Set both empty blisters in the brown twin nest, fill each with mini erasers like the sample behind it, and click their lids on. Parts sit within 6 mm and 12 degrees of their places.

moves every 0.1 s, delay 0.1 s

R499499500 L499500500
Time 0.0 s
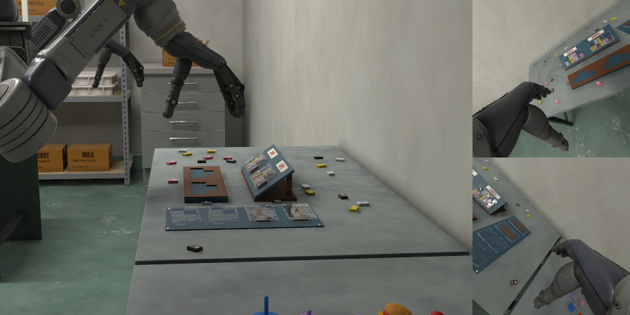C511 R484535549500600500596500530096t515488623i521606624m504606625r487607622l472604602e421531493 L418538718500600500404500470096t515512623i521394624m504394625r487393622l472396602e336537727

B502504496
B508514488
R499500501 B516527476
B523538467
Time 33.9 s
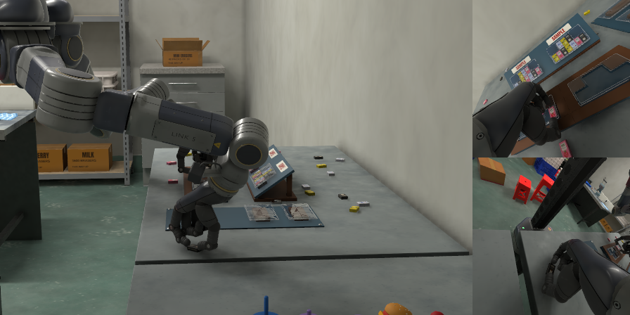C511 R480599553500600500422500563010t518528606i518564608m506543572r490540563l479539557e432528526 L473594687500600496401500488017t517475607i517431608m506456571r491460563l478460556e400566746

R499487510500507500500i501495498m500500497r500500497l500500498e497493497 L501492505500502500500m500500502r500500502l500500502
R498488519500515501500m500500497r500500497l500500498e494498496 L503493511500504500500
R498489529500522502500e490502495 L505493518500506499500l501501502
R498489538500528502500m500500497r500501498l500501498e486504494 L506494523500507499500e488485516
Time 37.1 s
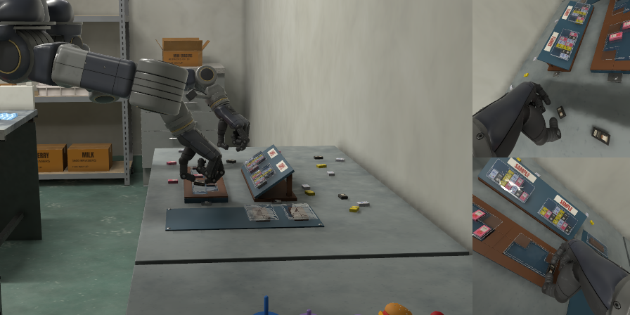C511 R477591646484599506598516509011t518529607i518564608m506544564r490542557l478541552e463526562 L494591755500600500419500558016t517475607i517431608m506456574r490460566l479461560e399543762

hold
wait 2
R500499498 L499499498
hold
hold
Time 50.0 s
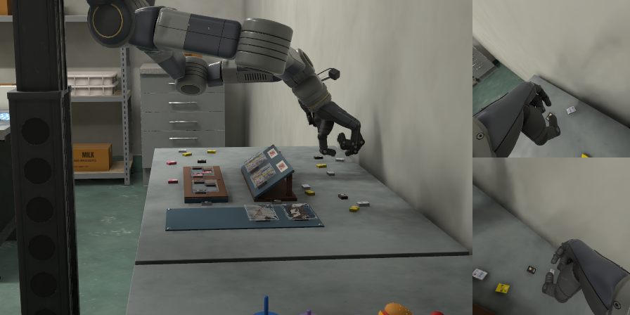C511 R559577645499600499599501513010t517529606i518565608m506544575r490540566l479539560e510510567 L565581759522597490461500408010t517471607i518435608m506456574r490460566l478461560e465536754

R504527500e498515506 L508523500
R502517499e499510505 L504516500
R500508499 L501507500
R499502500501500500500
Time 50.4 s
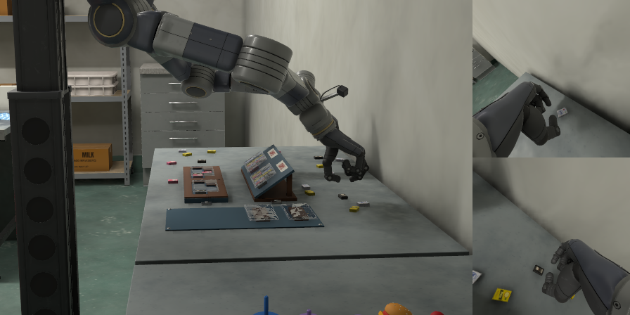C511 R561591645500600499599500513010t517529606i518565608m506544575r490540566l479539560e510517570 L570592760522597490461500408010t517471607i518435608m506456574r490460566l478461560e469537750

L499499499
hold
L500500499
L506505496
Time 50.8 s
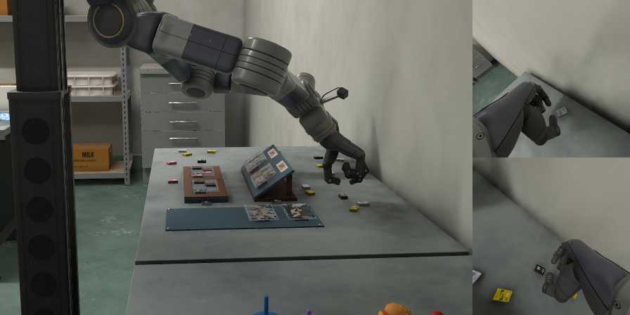C511 R561591645500600500599500513010t517529606i518565608m506544575r490540566l479539560e510517570 L570592760522597491461500408010t517471607i518435608m506456574r490460566l478461560e469538750

L512511493500499500500
L510512495
L504510497
L500507499
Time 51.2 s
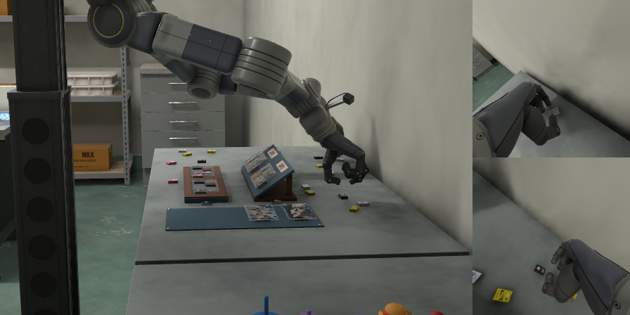C511 R561591645500600500599500513010t517529606i518565608m506544575r490540566l479539560e510517570 L574597758522597491462500408010t517471607i518435608m506456574r490460566l478461560e474538746

L499504499t500496500i500504500
Lt500495500i500505500
Li500505500
Li500505500
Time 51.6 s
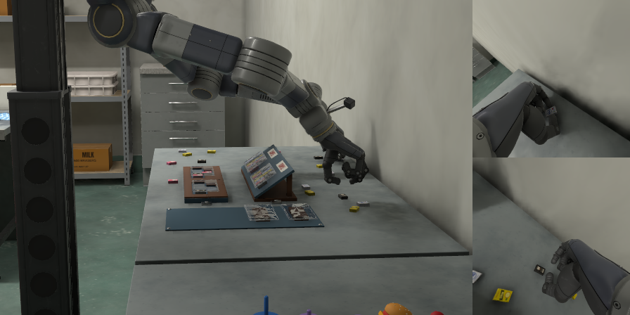C511 R561591645500600500599500513010t517529606i518565608m506544575r490540566l479539560e510517569 L575599758522597491462500408006t517468607i518438608m506456574r490460566l478461560e474538745

Li500504500
Lt500502499i500502499
Lt501499498i501503498m500500497r500500497l501500498
Lt501498498
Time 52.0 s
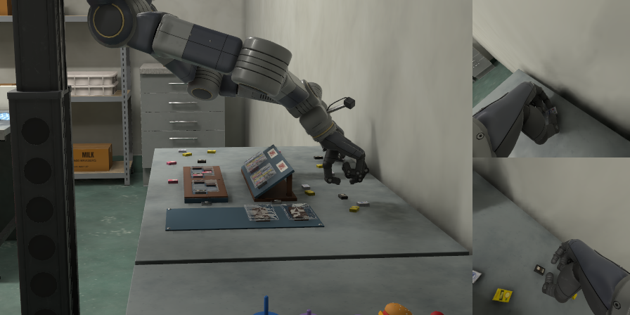C511 R561591645500600500599500513010t517529606i518565608m506544575r490540566l479539560e510517570 L575599758522597491462500408004t517468607i518441609m506456574r490460566l478461560e474538745

L499498500t501496498i501504498m500500497r500500497l501500497
L499493500m500500497r500500497l501500497
L498487499500501500500m500500497r500500497
L495485497501505501500m500500497r500500497l500500498e497494508
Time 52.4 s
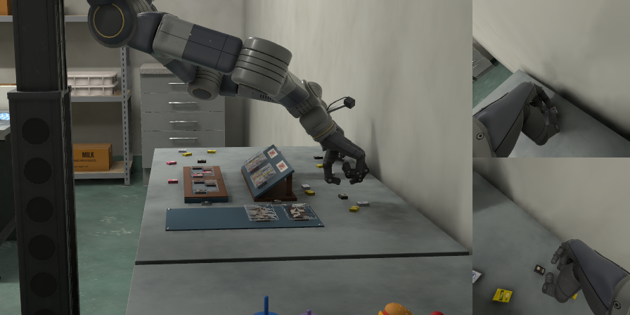C511 R561591645500600500599500513010t517529606i518565608m506544575r490540566l479539560e510517569 L575598758522597491462500408003t518467606i519441608m506456571r490460563l479461557e474538746

L492484494503509501500m500500497r500500497l500500498
L486481491504514502500
L480478488504519503500m500500497r500499498l500499498
L472475484504524504500
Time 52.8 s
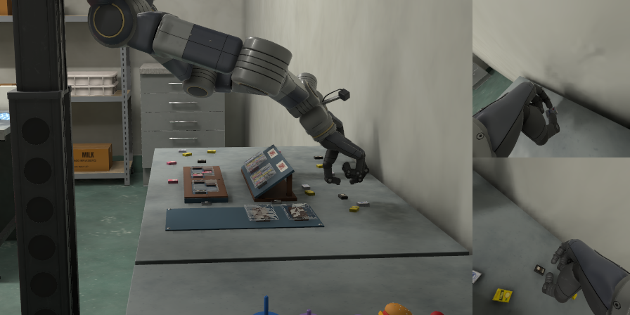C511 R561591645500600500599500513010t517529606i518565608m506544575r490540566l479539560e510517569 L571591756519598492450502414003t518467606i519441608m506456567r490460559l479461554e469537751

L465475479505529505500e468493522
L459476475504534506500m500499499r500499499l500499499e465489523
L453478472503537507500e463487522
L448482468502539507500e463485519
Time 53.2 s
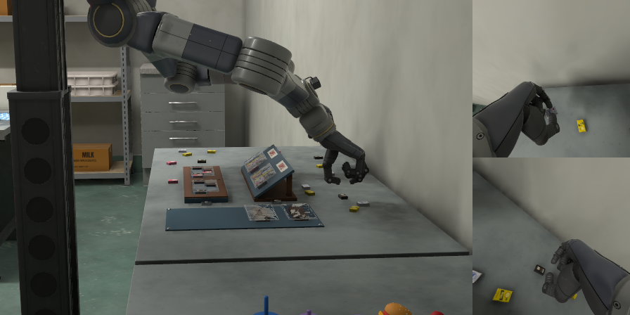C511 R561591645500600500599500513010t517529606i518565608m506544575r490540566l479539560e510517570 L556580747509599493418503443003t518467606i519441608m506456565r490459558l478459553e454535760

L446486466501541508500
L445490466499542509500
L444494466498541509500
L444498466496541509500e478489506
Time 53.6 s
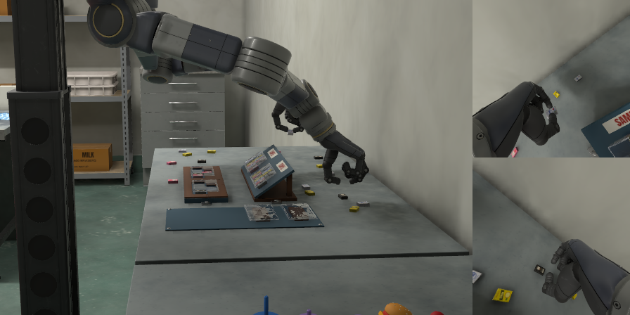C511 R561591645500600500599500513010t517529606i518565608m506544575r490540566l479539560e510517570 L532574733493600495400493501004t518467606i519441608m506455564r490459558l478459552e437528767

L444501466494541509500e484492504
L444505466492540509500e490499500
L445510466491540510500e496504498
L446515467489540510500e502508496
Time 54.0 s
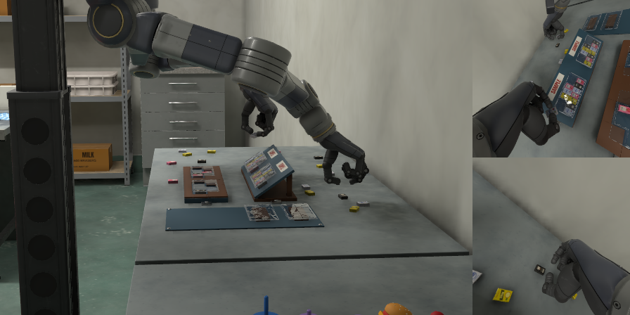C511 R561591645500600500599500513010t517529606i518565608m506544575r490540566l479539560e510517570 L507575718478597497421484559004t518467606i519441608m506455564r490459558l478459552e429526768

L449520468488538510500e507512495
L457524473489534509500
L465525479490528508500
L476521485492520506500
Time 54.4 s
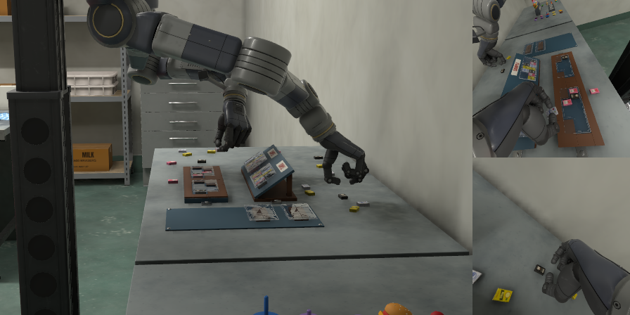C511 R561591645500600500599500513010t517529606i518565608m506544575r490540566l479539560e510517570 L485583705463593499469489594004t518467606i519441608m506455564r490459558l478459552e430530766

L486516491494513504500
L493509496497507502500
hold
hold
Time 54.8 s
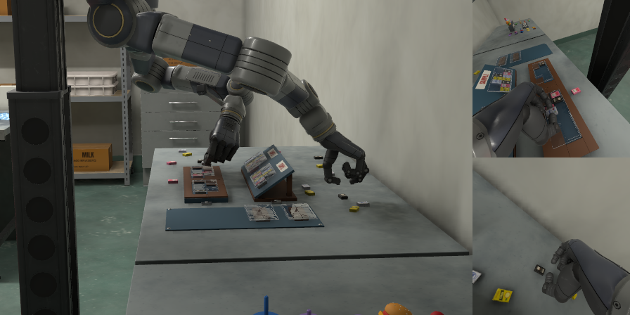C511 R561591645500600500599500513010t517529606i518565608m506544575r490540566l479539560e510517570 L477590700457590499491497600004t518467606i519441608m506455564r490459558l478459552e434535764

hold
R499505503500498500500 L500504499501498500500
R498510507500497500500 L500508499
R498511507500497500500 L500507500500499500500
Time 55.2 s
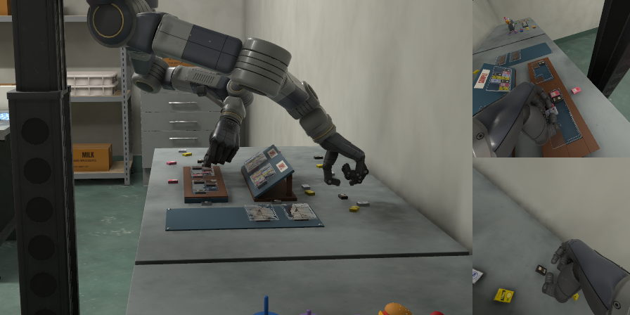C511 R561593646500600500599500515010t517529606i518565608m506544575r490540566l479539560e510518570 L477592700457590499490496599004t518467606i519441608m506455564r490459558l478459552e434535764

R498511505500498499500 L500504500
R498510502500499499500 L501502499500499499500
R498508500 L501500499500500497500
R499505499 L499500498499500491500
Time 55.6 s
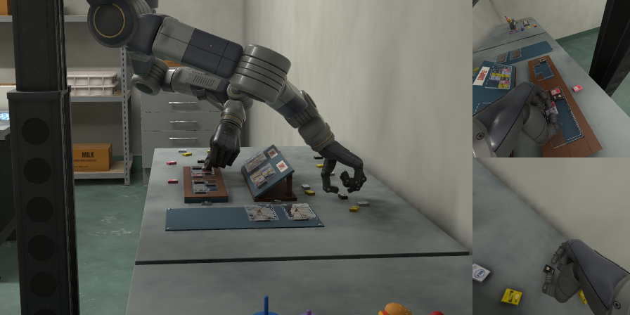C511 R561598648500600500599500517010t517529606i518565608m506544575r490540566l479539560e509521572 L478594700458591498489497599004t518467606i519441608m506455564r490459558l478459552e433536763

R500502500t500504500i500496500 L497501497498500486500t499498499i500504498r500499500e476500500
R499500500t500505500i500495500 L497501498499500489500t500499500i500501500
Ri500495500 Lt500501500i500499500r500501500
Ri501495500 Lt500502500i500498500r500501500
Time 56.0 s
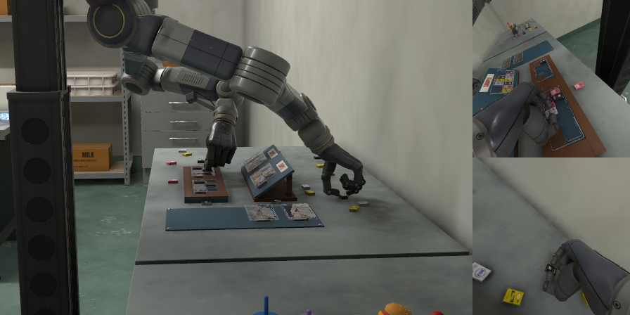C511 R561599649500600500599500517005t517533606i518561608m506544575r490540566l479539560e509522573 L478594700472596497489500599004t518467607i518441608m506455564r490458558l478459552e426536763

Lt500504500i500496500
Rt500498499i500498499m500500499 Li499495500m500501504r500500502l500501502
Rt501501498i501497498m500500497r500500497l500500498 Lm500500506l500500503
R499500499t501502498l501500497 Lm500500506r500501506l500501503
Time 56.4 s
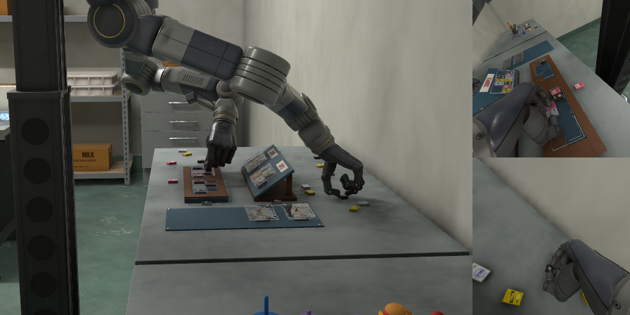C511 R561599648500600500599500517004t517532607i518559608m506544574r490540566l479539560e509522573 L478594700472596497489500599010t518471607i518436608m506456566r490459559l478459553e426536763

R499499499t501504498i501496498m500500497r500500497 Lm500500506
R499494499t500504498m500500497r500500497l501501497e502493500 L499495499r500500504l501502503
R498487499500499500500m500500497r500500497 L500490500500499500500t499504500i500496500m500500502r500500502l501501503
R494481500500495501500m500500497l500500498 L505485503502493499500m500500502r500500502l501501503
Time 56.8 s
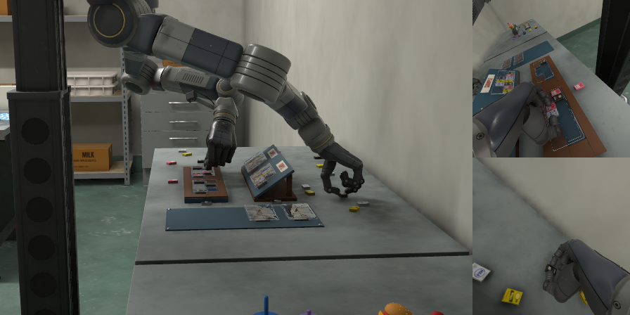C511 R561597648500600500598500517004t518533606i519559608m506544570r490540562l479540556e509521573 L478593699472596497489500599011t518471607i517435608m506456573r490460564l478461556e426536763

R488477501500489502500m500500497r500500497l500500498 L512479506504487498500
R478471501501483502500 L522473510506480498500l500500502
R468467502501479503500m500500497r500501498l500501498e497474477 L532471515507474497500
R458469503501476503500e495473476 L541474519507471496500
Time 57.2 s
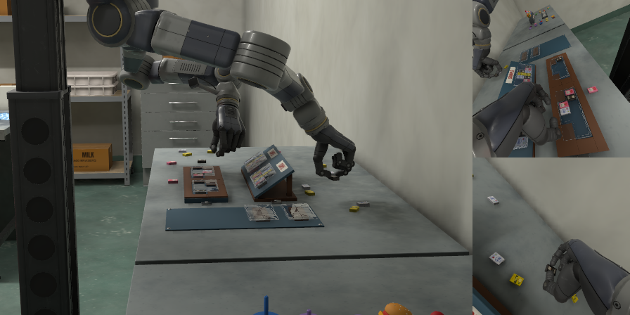C511 R553586649498600500593502537004t518533606i519559608m506544567r490540559l479540554e509515567 L486583704475597497465494593016t517475607i517431608m506456574r490460566l479461559e424533765

R450473503502473504500e492475476 L547478523508468496500
R445478504502472504500r500501499l500501499e492479481 L551483525507466496500
R443485504502473504500e492484483 L553488525507466495500
R441492504503473505500e493489488 L553495525507466495500
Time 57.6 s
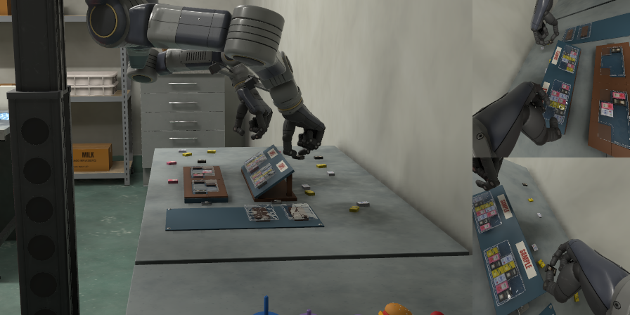C511 R531575651493600501571505571004t518533606i519559608m507544565r490541558l478541552e506504557 L508574714482598497424488564016t517475607i517431608m506456574r490460566l479461560e428529767

R441498505503472505500e495494491 L553500525506466495500
R441505505504472504500e497499496 L553505526505466495500
R442511504504473504500e499504499 L553510526504466495500
R444519504504473504500e502511504 L551518525504466495500
